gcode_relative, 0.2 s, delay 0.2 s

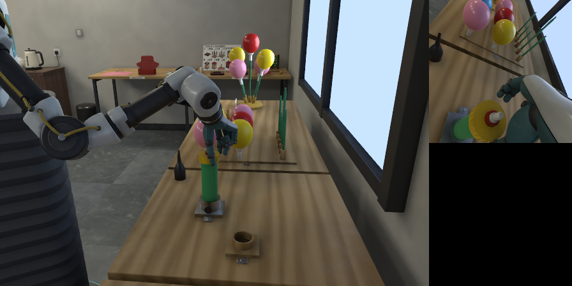R 536 -324 172, 0 0 -100, 77 63 0, 67, tips 5 6 123, 24 88 125, 6 88 125, -10 40 66, -21 40 59. Base. Camera 177 -1102 524, 39 85 -35, 91 -42 -2

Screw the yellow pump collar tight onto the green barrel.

G91 G1 X-3.3 Y-3.5 Z1.4 A-0.2 B0.3 C0.5 S70.3
M100 (thumb) 1.3 6.8 1.1
